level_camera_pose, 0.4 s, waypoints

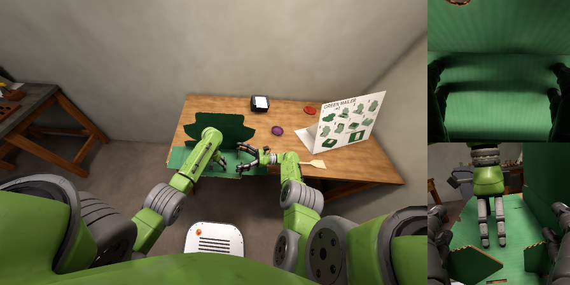R 130 660 365, -99 5 11, 11 11 99, 126, tips 18 -72 147, 18 72 147, -18 67 148, -18 -72 147. L -9 747 355, 0 100 -5, -100 0 7, 126, tips 18 74 147, 18 -74 146, -18 -75 146, -18 75 146. Base. Camera 762, 0 82 57, 100 0 0
R533665341401505511511511599126t500500500i500500500m500500500r500500500 L498687339500600495400500507126t500500500i500500500m500500500r500500500 B500500500

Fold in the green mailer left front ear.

R533667343401505510511514598116t500505501i500492502m500499500r500506502 L497691338499600491400500507126i500500501m500523506r500470507
